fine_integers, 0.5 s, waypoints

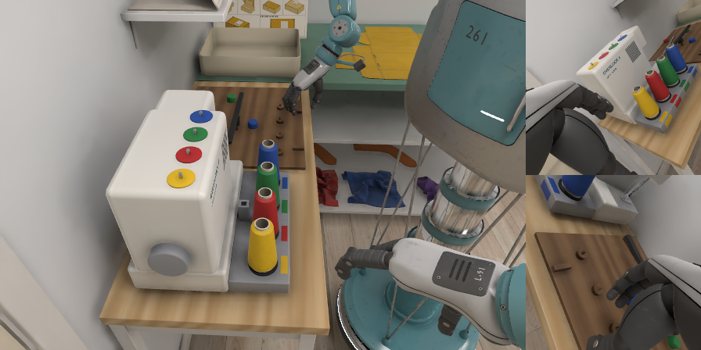R 242 -392 86, -1 -9 -100, 100 0 -1, 50, tips 15 14 124, 21 79 126, 4 79 125. L 497 237 254, -4 -27 -96, -52 83 -21, 96, tips 15 12 123, 21 -106 124, 4 -106 125. Base. Camera 722 368 624, -31 -68 -66, -91 42 0
24209,-39227,8604,21851,21754,-1047,5029,1511,1401,12438,2134,7914,12557,380,7946,12548,49671,23668,25397,8102,-28979,3782,9600,1522,1199,12310,2118,-10568,12423,410,-10622,12529,0,0,0

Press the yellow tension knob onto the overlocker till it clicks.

10846,-50680,6724,23951,18757,-1985,5055,1519,1411,12440,2131,7933,12558,387,7896,12542,49651,23662,25417,8101,-28984,3775,9600,1522,1199,12310,2118,-10568,12423,410,-10622,12529,-1,0,-1
